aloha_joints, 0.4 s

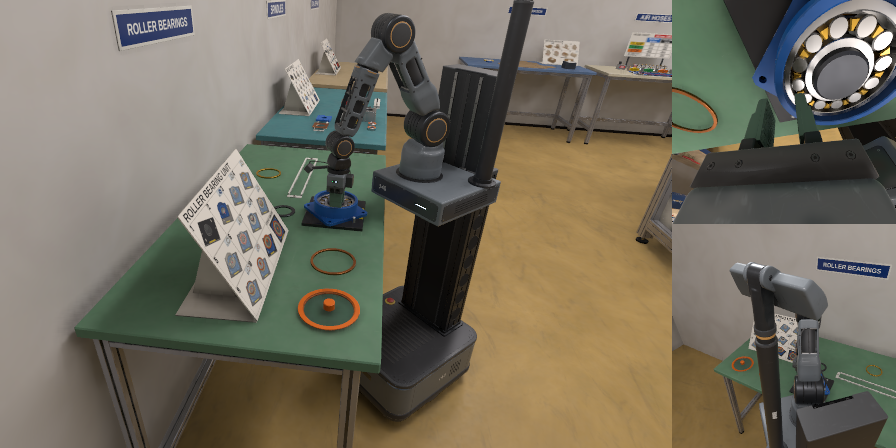R joints 16 24 137 0 19 34, 352 -81 85, 0 0 -100, -76 -65 0, 28. Torso joints 585. Base. Camera 1133 857 677, -56 -67 -49, -78 62 5
[0.271, 0.418, 2.397, -0.001, 0.325, 0.598, 0.30, 0.585, 0.000, 0.000, 0.000]

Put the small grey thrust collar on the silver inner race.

[0.277, 0.429, 2.386, 0.003, 0.326, 0.588, 0.30, 0.585, 0.000, 0.000, 0.000]
